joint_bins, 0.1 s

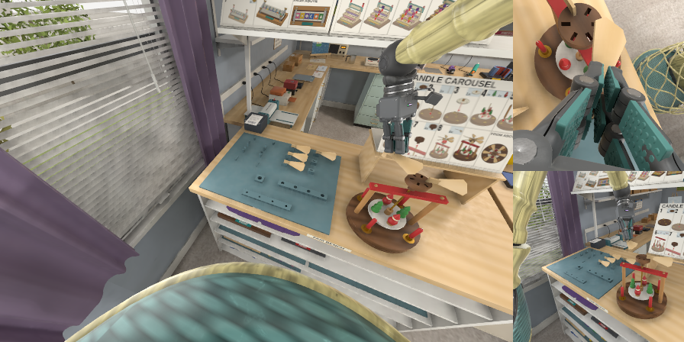R joints 150 4 17 100 -28 -80 158, 669 -193 327, -32 -37 -87, -76 65 0, 4. Torso joints 671. Camera 124 30 660, 64 26 -72, 38 -93 0

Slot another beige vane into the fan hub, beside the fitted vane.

132 128 118 133 132 131 127 0 127
